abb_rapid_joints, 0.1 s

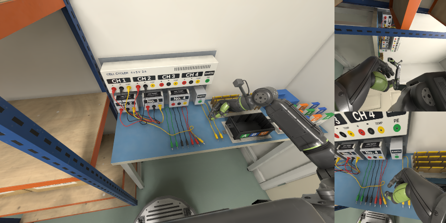R joints 16 59 -12 106 80 -71 49, 445 -281 137, -19 67 -72, 91 -15 -38, 4, tips 15 33 124, 16 61 126, 6 44 74, -10 40 66, -21 39 59. L joints -45 13 12 76 145 -105 -17, 70 211 48, -6 -75 66, -96 22 15, 10, tips 15 -34 125, 21 -59 126, 4 -59 126, -13 -60 122, -28 -62 109. Torso joints 445. Base. Head -9 49. Camera 97 -14 611, 65 -10 -75, -15 -99 0
T_ROB_R: MoveAbsJ [16.4,58.7,-11.9,105.8,79.5,-71.2,49.2], vmax, fine, tool0;
T_ROB_R: g_MoveTo 4.1;
T_ROB_R: Set_thumb [14.8,33.2,124.4];
T_ROB_R: Set_index [15.7,60.5,125.9];
T_ROB_R: Set_middle [6.4,44.0,73.7];
T_ROB_R: Set_ring [-9.8,40.4,66.0];
T_ROB_R: Set_little [-21.5,39.4,59.4];
T_ROB_L: MoveAbsJ [-44.6,12.6,12.3,75.8,144.6,-104.6,-17.4], vmax, fine, tool0;
T_ROB_L: g_MoveTo 10.0;
T_ROB_L: Set_thumb [15.1,-34.1,124.6];
T_ROB_L: Set_index [21.0,-58.9,125.6];
T_ROB_L: Set_middle [4.1,-59.3,125.6];
T_ROB_L: Set_ring [-12.5,-60.3,121.8];
T_ROB_L: Set_little [-27.6,-61.8,109.4];
Set_torso [444.6];
Set_base [0.0,0.0,0.0];
Set_head [-8.6,48.6];

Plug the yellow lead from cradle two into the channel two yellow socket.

T_ROB_R: MoveAbsJ [16.6,58.5,-12.1,105.6,80.0,-71.3,47.8], vmax, fine, tool0;
T_ROB_R: g_MoveTo 3.8;
T_ROB_R: Set_thumb [14.4,34.0,124.6];
T_ROB_R: Set_index [15.6,60.5,125.9];
T_ROB_R: Set_middle [6.3,44.0,73.8];
T_ROB_R: Set_ring [-9.8,40.4,66.3];
T_ROB_R: Set_little [-21.0,39.5,59.5];
T_ROB_L: g_MoveTo 9.8;
T_ROB_L: Set_thumb [15.2,-34.2,124.6];
T_ROB_L: Set_middle [4.1,-59.3,125.7];
T_ROB_L: Set_ring [-12.5,-60.2,121.9];
T_ROB_L: Set_little [-27.5,-61.4,109.4];
